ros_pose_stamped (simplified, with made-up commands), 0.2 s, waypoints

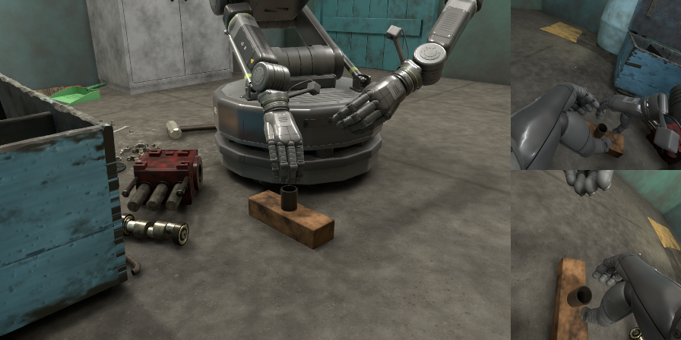R 394 -151 141, 0 0 -100, 100 0 0, 54, tips 15 12 124, 21 81 125, 4 82 125, -12 82 122, -27 83 109. L 401 -33 267, -43 -71 -56, -85 52 -1, 55, tips 15 -12 124, 21 -82 125, 4 -82 125, -12 -83 122, -27 -85 109. Camera 1247 -430 514, -90 21 -38, 24 97 -2
right_pose: {position: {x: 0.3939, y: -0.1513, z: 0.1411}, orientation: {x: 0.707, y: 0.707, z: 0.000, w: 0.002}}
right_gripper: {position: 0.0542}
right_thumb: {thumb_x: 0.0152, thumb_y: 0.0123, thumb_z: 0.1244}
right_index: {index_x: 0.0210, index_y: 0.0814, index_z: 0.1254}
right_middle: {middle_x: 0.0041, middle_y: 0.0816, middle_z: 0.1254}
right_ring: {ring_x: -0.0124, ring_y: 0.0819, ring_z: 0.1217}
right_little: {little_x: -0.0274, little_y: 0.0831, little_z: 0.1092}
left_pose: {position: {x: 0.4008, y: -0.0334, z: 0.2672}, orientation: {x: 0.431, y: -0.772, z: 0.231, w: 0.406}}
left_gripper: {position: 0.0554}
left_thumb: {thumb_x: 0.0152, thumb_y: -0.0117, thumb_z: 0.1244}
left_index: {index_x: 0.0210, index_y: -0.0817, index_z: 0.1252}
left_middle: {middle_x: 0.0041, middle_y: -0.0825, middle_z: 0.1251}
left_ring: {ring_x: -0.0124, ring_y: -0.0832, ring_z: 0.1216}
left_little: {little_x: -0.0273, little_y: -0.0849, little_z: 0.1088}

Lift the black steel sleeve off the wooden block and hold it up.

right_pose: {position: {x: 0.3941, y: -0.1512, z: 0.1221}, orientation: {x: 0.707, y: 0.707, z: 0.000, w: 0.001}}
right_gripper: {position: 0.0484}
right_thumb: {thumb_x: 0.0152, thumb_y: 0.0143, thumb_z: 0.1244}
right_index: {index_x: 0.0210, index_y: 0.0794, index_z: 0.1254}
right_middle: {middle_x: 0.0041, middle_y: 0.0796, middle_z: 0.1254}
right_ring: {ring_x: -0.0124, ring_y: 0.0803, ring_z: 0.1217}
right_little: {little_x: -0.0274, little_y: 0.0817, little_z: 0.1092}
left_pose: {position: {x: 0.4008, y: -0.0334, z: 0.2670}, orientation: {x: 0.431, y: -0.772, z: 0.231, w: 0.406}}
left_gripper: {position: 0.0552}
left_thumb: {thumb_x: 0.0154, thumb_y: -0.0115, thumb_z: 0.1244}
left_index: {index_x: 0.0210, index_y: -0.0816, index_z: 0.1253}
left_middle: {middle_x: 0.0041, middle_y: -0.0828, middle_z: 0.1248}
left_ring: {ring_x: -0.0125, ring_y: -0.0831, ring_z: 0.1216}
left_little: {little_x: -0.0274, little_y: -0.0855, little_z: 0.1093}
